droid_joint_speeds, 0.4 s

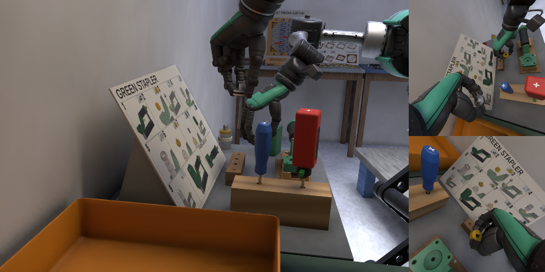R joints 104 26 -99 103 -124 76 -97, 543 -1 913, 0 0 -100, 100 0 0, 22, tips 15 29 124, 21 65 125, 3 68 126, -13 61 122, -27 63 110. L joints -62 145 80 52 127 -78 -56, 643 210 1069, 4 9 -100, -32 95 7, 23, tips 15 -23 124, 24 -60 126, 6 -62 125, -11 -43 56, -22 -42 51. Torso joints 214. Base. Camera 805 917 1186, -13 -95 -27, -99 13 2

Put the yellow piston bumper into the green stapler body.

[0.01, -0.32, 0.04, 0.21, 0.01, 0.38, 0.50, 0.93, 0.000, 0.005, -0.003, -0.002, -0.003, -0.002, 0.002, -0.004, -0.001, 0.000, 0.000, 0.000, 0.000, -0.002, 0.000, 0.00, 0.00, 0.00, -0.01, 0.00, 0.00, 0.00, 0.92, 0.000, 0.000, 0.000, 0.000, 0.000, 0.000, 0.000, 0.000, 0.000, 0.000, 0.000, 0.000, 0.000, 0.000, 0.000, 0.000, 0.000, 0.000, 0.000]
